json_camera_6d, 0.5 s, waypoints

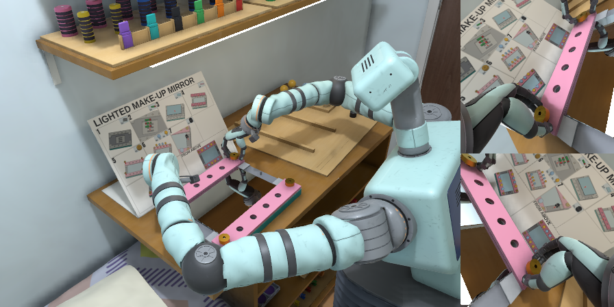R 15 7 1249, 6 83 56, -90 -20 39, 30, tips 14 18 104, 18 62 105, 3 61 105. L -176 133 1079, 4 83 55, 37 50 -78, 31, tips 13 -16 105, 18 -61 105, 3 -60 105. Base. Camera 754, -5 -83 -56
{"right": {"position": [0.015, 0.007, 1.249], "rotation": [-0.431, 0.528, -0.732, -0.901, -0.201, 0.386], "gripper": 0.030, "thumb": [0.014, 0.018, 0.104], "index": [0.018, 0.062, 0.105], "middle": [0.003, 0.061, 0.105]}, "left": {"position": [-0.176, 0.133, 1.079], "rotation": [0.930, -0.234, 0.284, 0.366, 0.501, -0.785], "gripper": 0.031, "thumb": [0.013, -0.016, 0.105], "index": [0.018, -0.061, 0.105], "middle": [0.003, -0.060, 0.105]}, "base": [0.000, 0.000, 0.000]}

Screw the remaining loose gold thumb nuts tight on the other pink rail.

{"right": {"position": [0.015, 0.005, 1.250], "rotation": [0.574, 0.438, -0.692, -0.818, 0.357, -0.452], "gripper": 0.031, "thumb": [0.014, 0.018, 0.104], "index": [0.018, 0.060, 0.105], "middle": [0.003, 0.060, 0.105]}, "left": {"position": [-0.175, 0.132, 1.080], "rotation": [0.106, -0.558, 0.823, 0.993, 0.016, -0.117], "gripper": 0.032, "thumb": [0.014, -0.016, 0.105], "index": [0.018, -0.061, 0.105], "middle": [0.003, -0.061, 0.105]}, "base": [0.000, 0.000, 0.000]}
